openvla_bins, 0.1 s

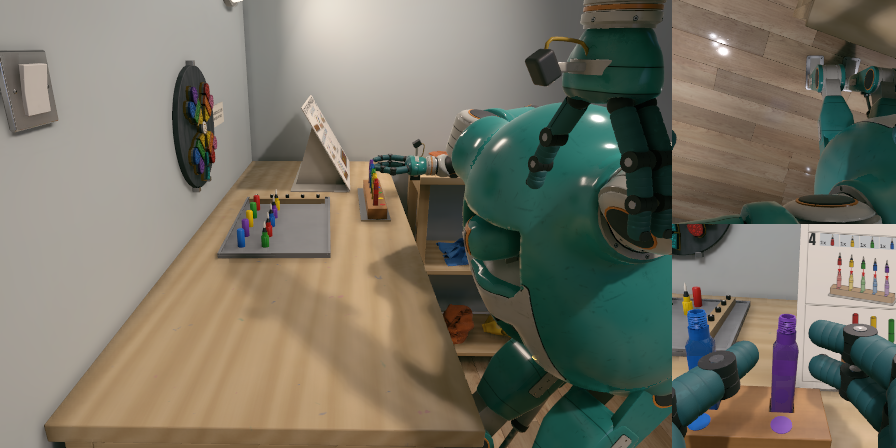R 131 -182 1481, -100 -1 1, 1 -45 89, 29, tips 0 -24 145, 12 23 146, -12 22 146. L 237 -27 452, 0 94 35, -25 -34 91, 126, tips 0 75 145, 12 -74 147, -12 -74 147. Base. Camera 441, 0 -94 -35

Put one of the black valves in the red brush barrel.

129 124 126 128 128 128 59 128 128 128 128 128 128 128 128 128 128 128 128 128 128 128 255 128 128 128 128 128 128 128 128 128 128 128 128
